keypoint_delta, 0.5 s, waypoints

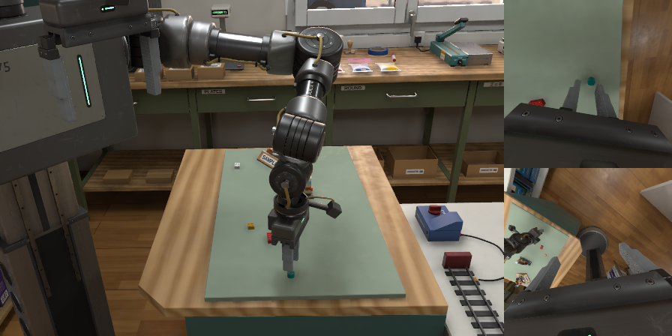R -179 183 555, 0 100 0, -70 0 -72, 110. L 60 634 793, 0 100 0, -37 0 -93, 28. Base. Camera 1545, -2 46 89, 100 3 0

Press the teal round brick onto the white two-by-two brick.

R500500501500500501500500501 L500506494500499498500499498 B500500500
